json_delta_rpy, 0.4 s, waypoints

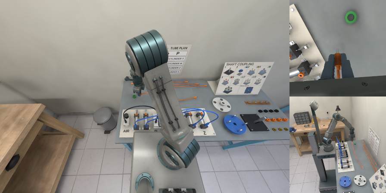R 473 193 131, -1 -4 -100, 97 -26 0, 12. Base. Head 0 54. Camera -4 151 760, 58 0 -81, 0 -100 0

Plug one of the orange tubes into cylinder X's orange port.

{"arm": {"position": {"x": -48.0, "y": -0.1, "z": -3.9}, "rotation": {"roll": -22.0, "pitch": 6.0, "yaw": -20.9}, "grip": 0.00}}
